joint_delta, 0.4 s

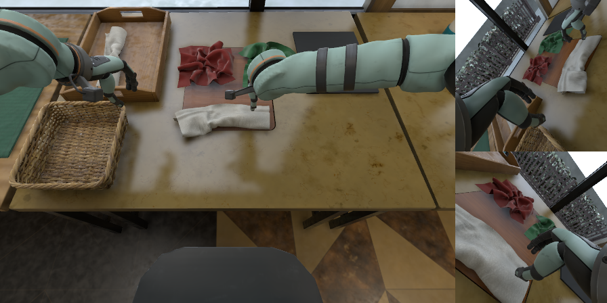R joints 92 42 -93 96 66 -75 113, 576 -68 64, 0 0 -100, 100 0 0, 41, tips 13 12 105, 17 66 105, 3 65 105. L joints 55 75 -40 125 84 -81 67, 495 220 173, 0 0 -100, -94 33 0, 34, tips 13 -16 104, 18 -63 105, 3 -62 105. Torso joints 193. Base. Head 0 52. Camera 163 0 543, 46 0 -89, 0 -100 0

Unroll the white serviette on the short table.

R493398507411499485513490t500506500i500495500m500495500 L500500500500500500500499t500500500i500499500m500500500 B500500500
